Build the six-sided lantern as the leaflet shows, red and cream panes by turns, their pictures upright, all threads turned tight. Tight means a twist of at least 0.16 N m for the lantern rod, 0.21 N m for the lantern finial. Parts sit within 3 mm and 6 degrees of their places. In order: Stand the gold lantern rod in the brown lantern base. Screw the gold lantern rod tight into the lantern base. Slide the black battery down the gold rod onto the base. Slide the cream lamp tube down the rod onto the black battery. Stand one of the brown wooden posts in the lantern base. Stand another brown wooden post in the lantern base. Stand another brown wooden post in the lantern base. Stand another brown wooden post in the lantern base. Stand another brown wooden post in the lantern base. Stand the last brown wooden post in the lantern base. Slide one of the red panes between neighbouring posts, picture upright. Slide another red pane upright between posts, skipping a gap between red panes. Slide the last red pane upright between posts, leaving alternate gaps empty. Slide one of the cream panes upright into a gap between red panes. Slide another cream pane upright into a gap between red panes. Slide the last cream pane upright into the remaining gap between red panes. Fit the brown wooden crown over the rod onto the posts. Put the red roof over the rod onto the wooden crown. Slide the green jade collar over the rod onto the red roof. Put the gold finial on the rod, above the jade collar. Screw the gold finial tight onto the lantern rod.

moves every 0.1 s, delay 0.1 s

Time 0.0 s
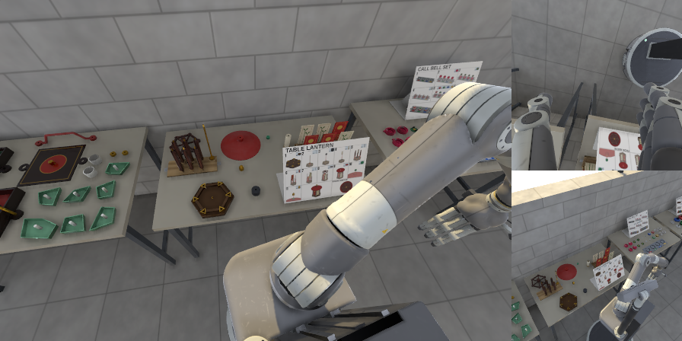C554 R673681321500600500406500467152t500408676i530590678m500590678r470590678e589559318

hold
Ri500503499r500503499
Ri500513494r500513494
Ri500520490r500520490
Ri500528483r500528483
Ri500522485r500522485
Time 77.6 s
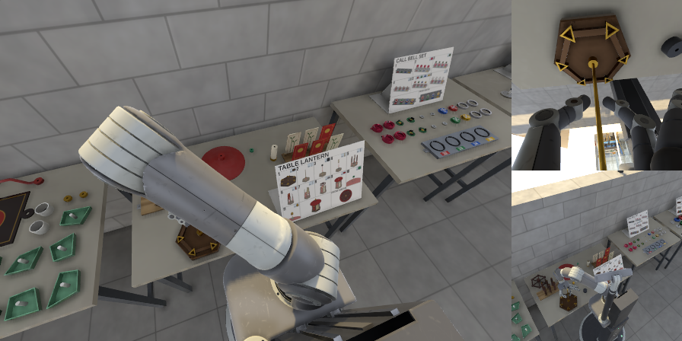C554 R440693330523587456595489528020t500477676i530625657m500521678r470625657e456561302

R498518498501472499500t500502499i500499500m500495498r500499500
R498519498501473500500t500508498i500498502m500488496r500496504
R499521498501473500500t500512496i500492506m500483493r500493505
R499522498501473500500t500511496i500492506
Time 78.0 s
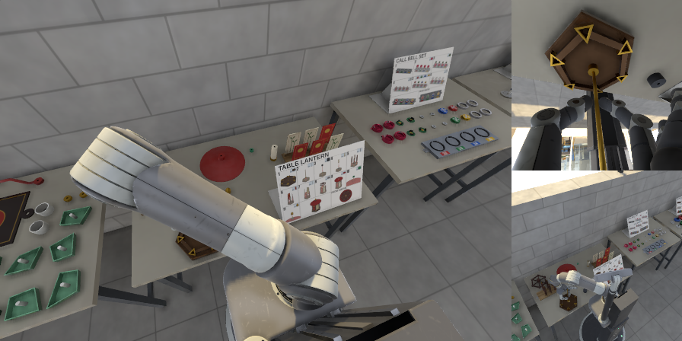C554 R439702329540587470574488566008t500481674i530623658m500513676r470622659e450567298

R499521497501475500500t500496502i500503497m500508503r500503497e488512483
R500520497501477500500t500493503m500508504
R501520497501483500500t500504499i500504497m500491497r500510492
R500519498501490500500t500516493i500495504m500473487r500502498
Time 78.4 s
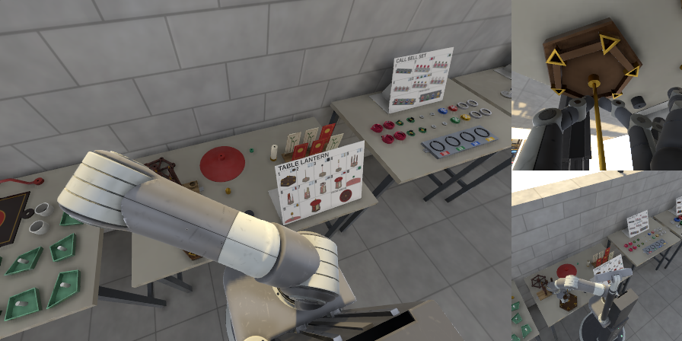C554 R439711329549586489542488590009t500482675i530622659m500515677r470618663e445573292

R500517500501495500500t500524488i500492506m500464479r500495504
R499514499t500520490i500492506m500468481r500491507
R500513500i500492506m500468482r500492506
R502511500500500500500i500492505r500492506
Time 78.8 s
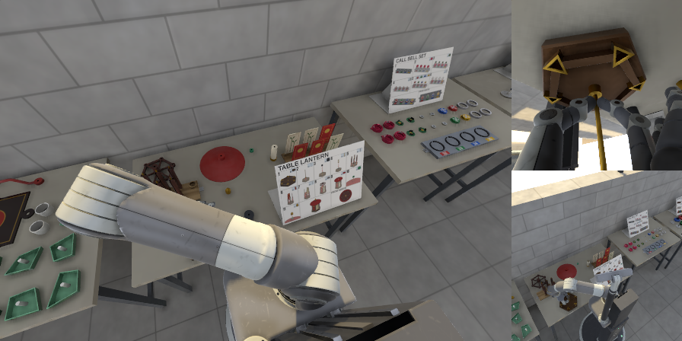C554 R438718329550587495533487594000t500488672i530616664m500510675r470616664e442577290

R502512500t500517493i500492505r500493505
Ri500492505r500494504
Ri500492505r500498501
Ri500492504
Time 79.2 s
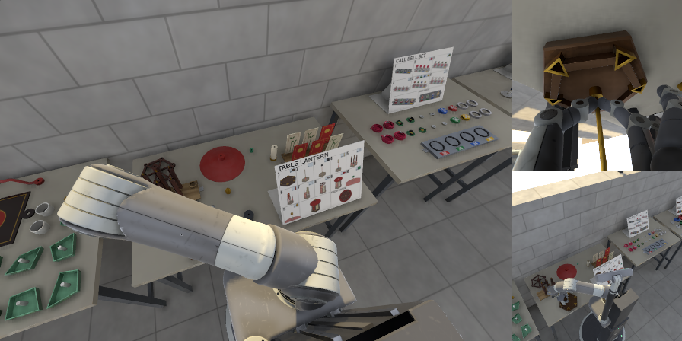C554 R437718329550586494532487594000t500489671i530607670m500511675r470607671e442578291

Ri500492504r500499500
R502511501501507500500i500493504r500496502
R503511502501515500500
R503511503501524500500r500495503
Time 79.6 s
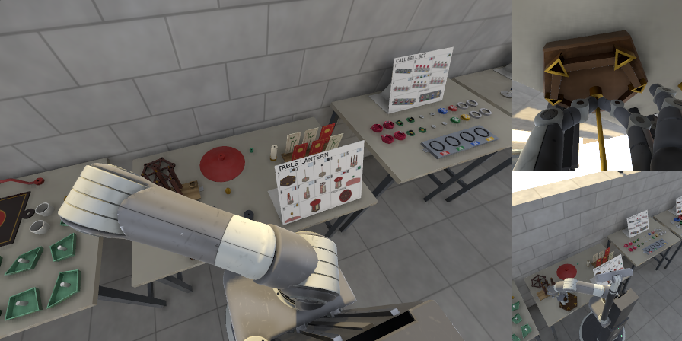C554 R437718329550586493536488593000t500490671i530597675m500511675r470605672e442578292

R504511503501532500500
R505511503501536500500
R506510502500537500500
R508509499500537499500
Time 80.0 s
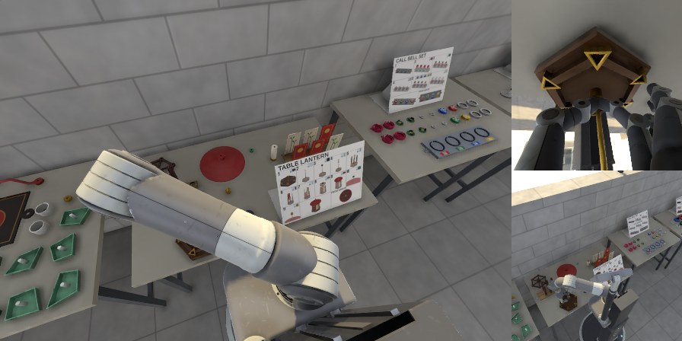C554 R437718331542587473571487569000t500494669i530595677m500508674r470600674e444580301

R508509498500536499500t500511496r500499500
R507509497500532499500
R506509496500527499500r500499500
R506509495500521499500t500512495r500497501
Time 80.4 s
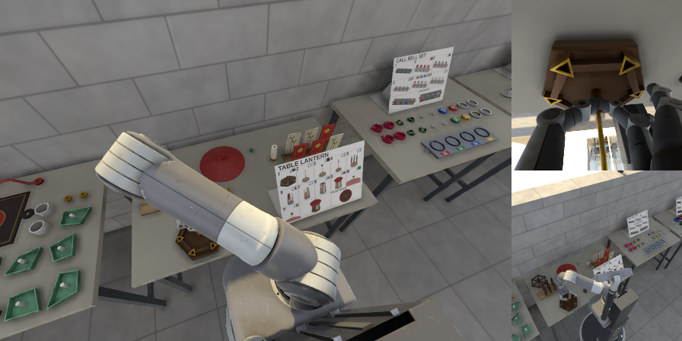C554 R438718332523587456596488525000t500493670i530595677m500509675r470599675e447579309

R505509494500515499500
R504509493499510499500t500492505i500529481m500500502r500526482
R503509493t500501501i500524485m500486495r500522486
Rt500510496i500512492m500474486r500511493
